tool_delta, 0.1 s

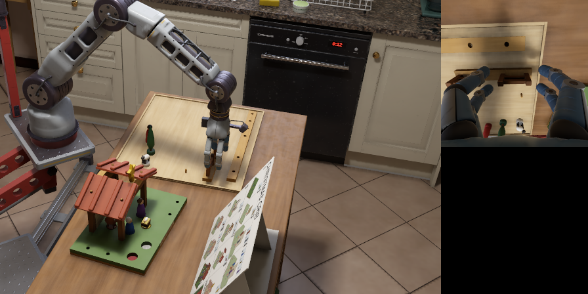R 51 1172 1593, 0 100 0, -21 0 -98, 83, tips 18 -49 147, 18 49 147, -18 49 147, -18 -49 147. Base. Camera 1253, 3 58 81, 100 -5 0

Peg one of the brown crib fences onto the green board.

R500500502500500500501t500499500i500500500m500499500r500500500 B500500500
